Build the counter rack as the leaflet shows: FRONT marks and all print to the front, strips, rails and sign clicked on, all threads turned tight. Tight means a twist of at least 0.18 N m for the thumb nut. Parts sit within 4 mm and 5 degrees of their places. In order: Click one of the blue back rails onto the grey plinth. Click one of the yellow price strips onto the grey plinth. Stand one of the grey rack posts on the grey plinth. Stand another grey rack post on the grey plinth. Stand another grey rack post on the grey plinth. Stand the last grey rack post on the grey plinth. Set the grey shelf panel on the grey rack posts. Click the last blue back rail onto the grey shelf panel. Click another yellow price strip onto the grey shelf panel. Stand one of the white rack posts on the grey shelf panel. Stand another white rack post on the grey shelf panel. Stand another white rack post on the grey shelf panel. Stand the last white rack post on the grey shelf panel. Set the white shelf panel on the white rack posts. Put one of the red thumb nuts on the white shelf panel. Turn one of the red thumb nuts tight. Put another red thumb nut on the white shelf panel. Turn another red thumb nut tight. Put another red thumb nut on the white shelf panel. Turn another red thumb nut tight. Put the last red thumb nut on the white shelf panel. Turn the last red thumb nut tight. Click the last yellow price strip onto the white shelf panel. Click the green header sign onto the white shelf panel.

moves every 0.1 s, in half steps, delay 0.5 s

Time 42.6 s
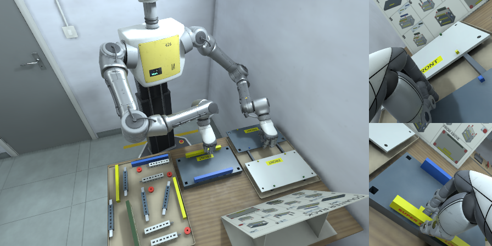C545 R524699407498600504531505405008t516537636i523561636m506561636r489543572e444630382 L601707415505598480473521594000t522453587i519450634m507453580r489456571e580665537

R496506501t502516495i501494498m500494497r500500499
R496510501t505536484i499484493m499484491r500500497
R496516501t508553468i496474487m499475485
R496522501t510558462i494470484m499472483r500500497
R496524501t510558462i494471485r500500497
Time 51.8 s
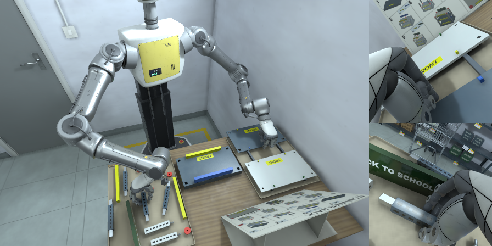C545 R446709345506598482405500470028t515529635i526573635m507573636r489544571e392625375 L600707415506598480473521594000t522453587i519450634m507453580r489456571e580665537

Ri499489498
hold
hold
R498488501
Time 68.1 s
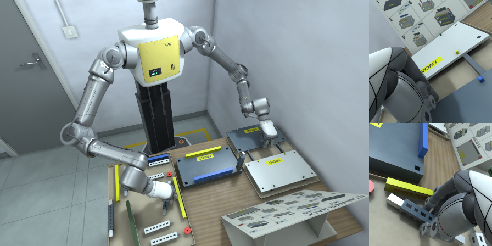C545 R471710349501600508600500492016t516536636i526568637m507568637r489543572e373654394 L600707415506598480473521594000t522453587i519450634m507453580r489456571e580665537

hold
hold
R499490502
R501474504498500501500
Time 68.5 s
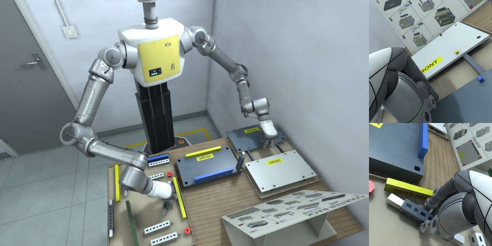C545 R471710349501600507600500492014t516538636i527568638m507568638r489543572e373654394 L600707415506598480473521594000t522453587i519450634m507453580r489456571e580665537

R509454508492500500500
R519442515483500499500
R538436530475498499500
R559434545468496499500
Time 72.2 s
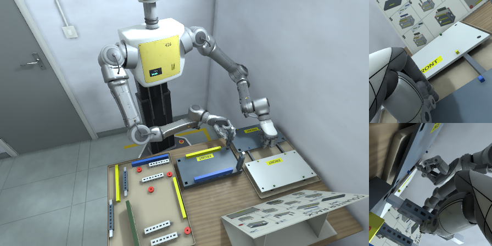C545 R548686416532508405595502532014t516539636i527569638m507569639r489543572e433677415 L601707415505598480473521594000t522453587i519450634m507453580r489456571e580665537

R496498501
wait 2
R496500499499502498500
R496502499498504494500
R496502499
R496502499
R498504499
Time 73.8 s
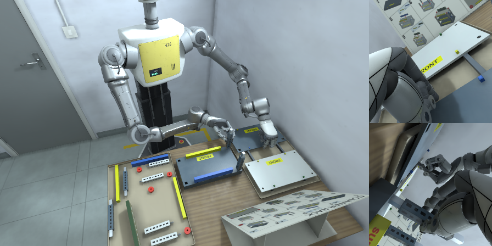C545 R548688415530506405595500530014t516539636i527569638m507569639r489543572e433678416 L601707415505598480473521594000t522453587i519450634m507453580r489456571e580665537

R496510501
R496510501
R498508501
R498504501
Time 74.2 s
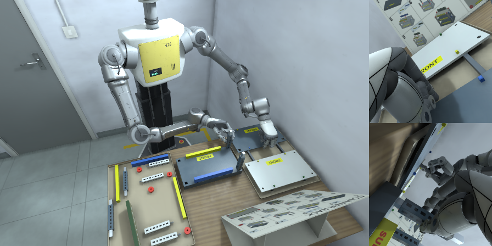C545 R548691415530506405595500530014t516539636i527569638m507569639r489543572e433679416 L601707415505598480473521594000t522453587i519450634m507453580r489456571e580665537

hold
hold
Rt498489500i500502500m500504500
Rt498488499i500504500m500507500
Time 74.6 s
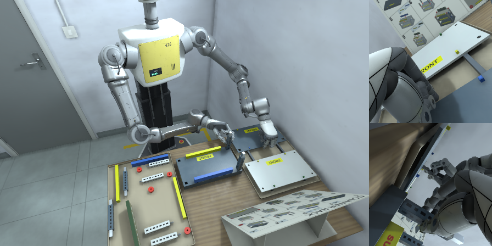C545 R548694415530506405595500530014t516539636i527569638m507569639r489543572e432679417 L601707415505598480473521594000t522453587i519450634m507453580r489456571e580665537

Rt499490498i500505500m500509499
Rt498485498i500503500m500504500
Rt499493499i499500499m500499499
Rt500498500i499501499m500497499
Rt501504500i499502499m500498498
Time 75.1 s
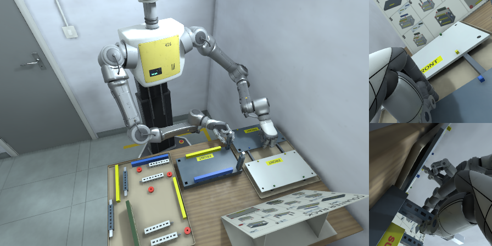C545 R548694415530506405595500530019t516535636i527570638m507570638r489543572e432679417 L601707416505598480473521594000t522453587i519450634m507453580r489456571e580665537

Ri499502499m500500498
hold
Rt500501500i499500499
Rt500501500
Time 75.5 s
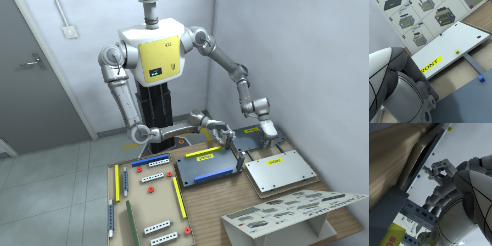C545 R548694415530506405595500530036t514522634i526573637m507575638r489543572e432679417 L601707415505598480473521594000t522453587i519450634m507453580r489456571e580665537

hold
R495498506t500501500i501499500m500499500
R491494519t500501500e504500505 L496498507
R481490535e498504509 L494498514
R456486536508496498500e468508499 L491496519
R428486525516492497500e435508484 L491496519
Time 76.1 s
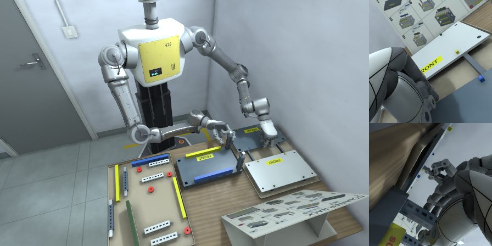C545 R548694415530506405595500530033t514526634i525575636m507575635r489543572e432679417 L601707415505598480473521594000t522453587i519450634m507453580r489456571e580665537

R403488497524488497500e401498461 L492496517
R391492472529488498500e380482446 L493498512
R388494454533486499500e369464439
R389496450534486500500e363450440 L497498503
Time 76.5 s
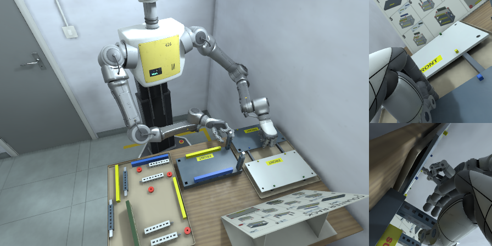C545 R546693419530506405595500531031t515527634i526574636m507574635r489543572e432680418 L600707417506598480473521594000t522453587i519449634m507453580r489456571e580665538

R390498447536488502500e363436445 Li500499500
R392496446537488504500e365422453
R392496446537490506500e367410460 Li500498501
R394496446537490506500e372402471
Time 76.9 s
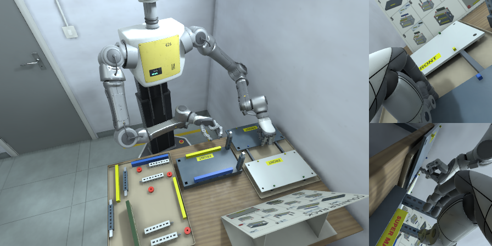C545 R529692420538521410593493537031t515527634i526574636m507574635r489543572e413679411 L599707420506598480473521594000t522453587i519449634m507453580r489456571e580665541

R397498447538492508500e382396481
R399498447536494510500
R401498446536494514500 Li500499500
R401500448536496516500
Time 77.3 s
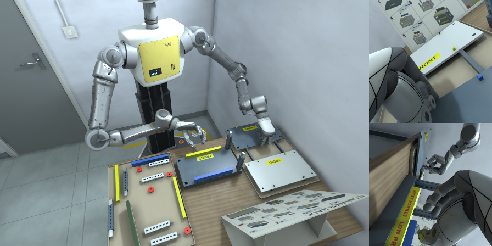C545 R507692410546544423589484543031t515527634i526574636m507574635r489543572e384666400 L599707420505598480473521594000t522453587i519450634m507453580r489456571e580665542

R404500449536498516500
R404500449535498519500 Li499498501
R404500449533500521500
R404504449532502524500
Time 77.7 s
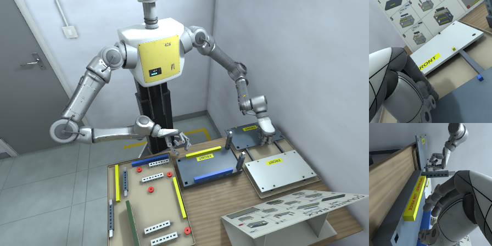C545 R485693400547565440587477543031t515527634i526574636m507574635r489543572e359645396 L599707420505598480473521594000t522453587i519448634m507453580r489456571e580664542

R404506451532504524500
R404506449531506526500
R400510451529506527500e509422489
R402512450525508528500
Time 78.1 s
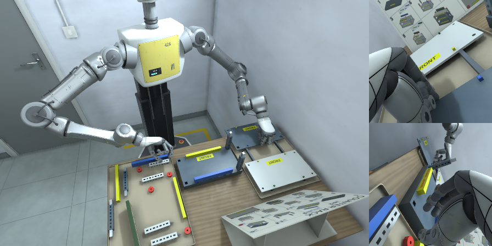C545 R464694390539583461589477540031t515527634i526574636m507574635r489543572e344623398 L599707420506598480473521594000t522453587i519450634m507453580r489456571e580665542

R410518458523508527500
R427522463518506524500
R451528477512504519500
R473530487508504514500
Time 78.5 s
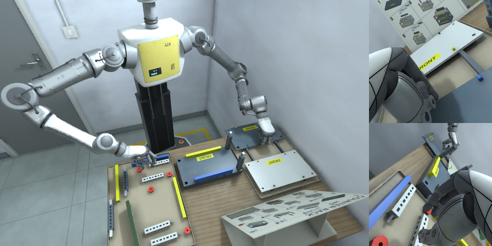C545 R444696380524595482593483533031t515527634i526574636m507574635r489543572e341602396 L599707420506598480473521594000t522453587i518448635m507453580r489456571e580665542

R491520497
hold
R501500502
hold
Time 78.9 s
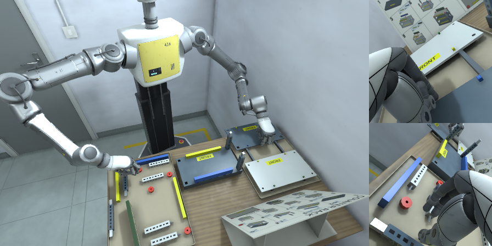C545 R424699371506600497596495526031t515527634i526574636m507574635r489543572e342593395 L599707420506598480473521594000t522453587i518448635m507453580r489456571e580664542

hold
hold
R501498504 L501500502
R504498505
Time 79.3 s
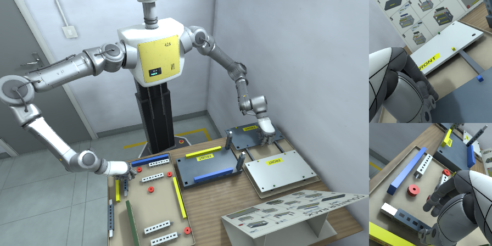C545 R421703370500600501597500524031t515527634i526574636m507574635r489543572e344594393 L599707420506598480473521594000t522453587i518448635m507453580r489456571e580664542

hold
L501498502
hold
hold
R501506502
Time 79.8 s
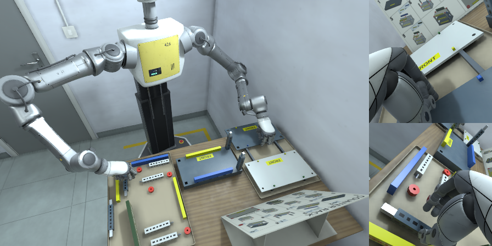C545 R421703370500600501597500524031t515527634i526574636m507574635r489543572e345594393 L599707420506598480473521594000t522453587i518448635m507453580r489456571e580664542

R502514501
R502514501
R501510502
R501506502
R505502503
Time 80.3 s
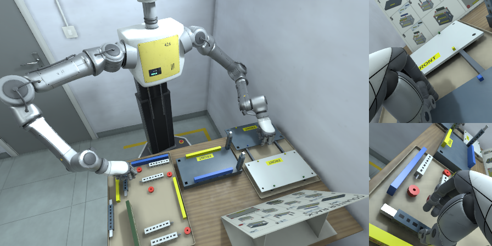C545 R421704370500600501597500524031t515527634i526574636m507574635r489543572e345594393 L599707420506598480473521594000t522453587i518448635m507453580r489456571e580664542

R507500504
R509500503 L501500502
R506496505t500501500
R503490503502498501500
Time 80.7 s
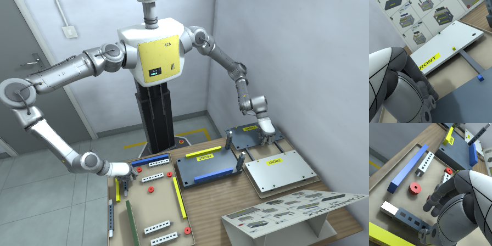C545 R422706370500600501597500524031t515527634i526574636m507574635r489543572e346596392 L599707420506598480473521594000t522453587i518448635m507453580r489456571e580664542

R498490501507498502500t500502500
R498494499513500502500t500501500
R495496497520502504500
R494496495525500505500
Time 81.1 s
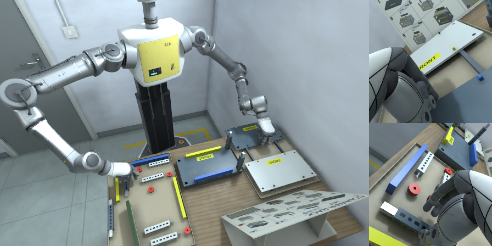C545 R423706370500600501597500524031t515526634i526574636m507574635r489543572e346597392 L599707420506598480473521594000t522453587i518448635m507453580r489456571e580664542

R496496495525500505500
R497498497523500506500
R495496497519500507500
R498496499514500504500
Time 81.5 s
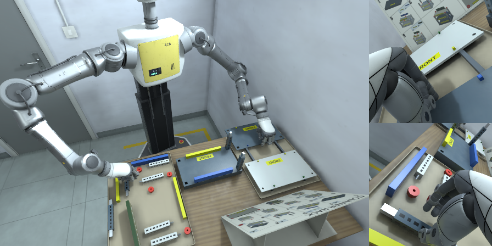C545 R423705370498600508597500525030t515528634i526574636m507574635r489543572e348596391 L599707420506598480473521594000t522453587i518448635m507453580r489456571e580664542

R498498501507500502500
hold
hold
hold
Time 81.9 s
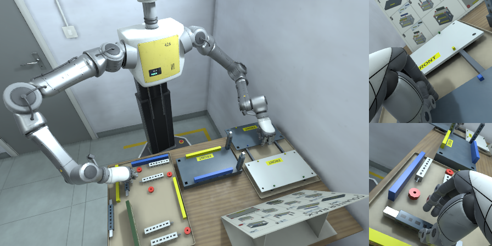C545 R422705369494597525597499525030t515528634i526574636m507574635r489543572e352598387 L599707420506598480473521594000t522453587i518448635m507453580r489456571e580664542

R501510502
R499520502500498500500
R499524502
R501520502
hold
R499502502
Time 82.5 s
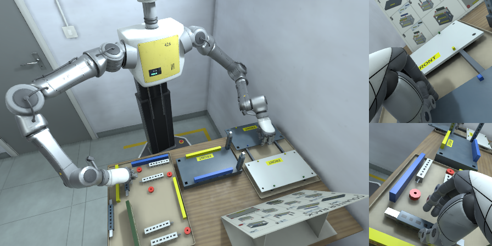C545 R421705369493595529597500525030t515528634i526574636m507574635r489543572e355598386 L599707420506598480473521594000t522453587i518448635m507453580r489456571e580664542

hold
hold
hold
hold
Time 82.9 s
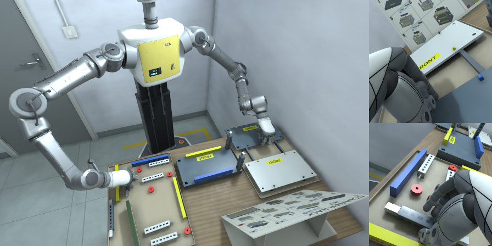C545 R421709369493595529597500525030t515528634i526574636m507574635r489543572e356602385 L599707420506598480473521594000t522453587i518448635m507453580r489456571e580664542

Rt503517499i500492500m500501500
Rm500492501
Rt503516499i500493500
Rt502514498i500493500
Rt504520495
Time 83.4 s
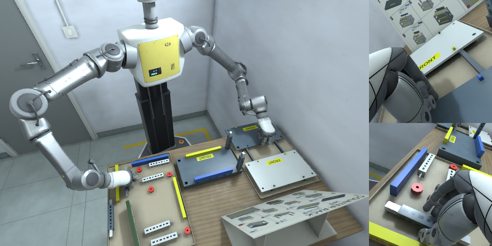C545 R421710369493595529597500525030t515528634i526574636m507574635r489543572e356602385 L599707420506598480473521594000t522453587i518448635m507453580r489456571e580664542

Rt505525491i499492499
Rt504523492i498489498
Rt504521493
Rt504519493
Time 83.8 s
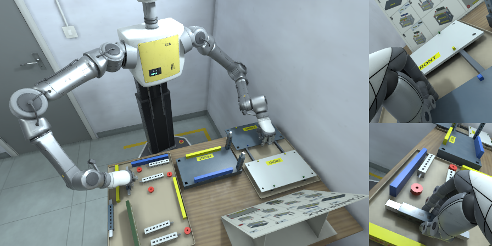C545 R421709369493595529597500525016t516538635i527570637m507570637r489543572e356602385 L599707420506598480473521594000t522453587i518448635m507453580r489456571e580664542

hold
hold
R499490504 L499480498
R499476504498498499500 L501462496498500499500
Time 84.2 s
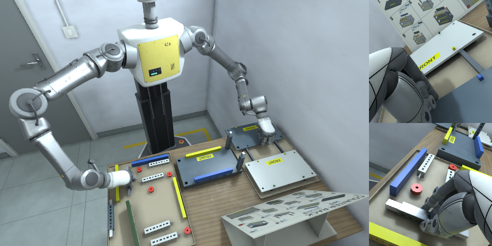C545 R421709369493595529597499525015t517541635i528571638m507572638r489543572e356602385 L599707420506598480473521594000t522453587i518448635m507453580r489456571e580664542

R501466504493496492500t501505498 L501454502488500493500
R501460504487492485500t502508496 L496458514475500487500
R506454505483490478500t502510495 L493466531468500484500
R509452503479490473500t503515494 L488476545466502483500
R516456499477490471500t504521492 L489488553465502481500
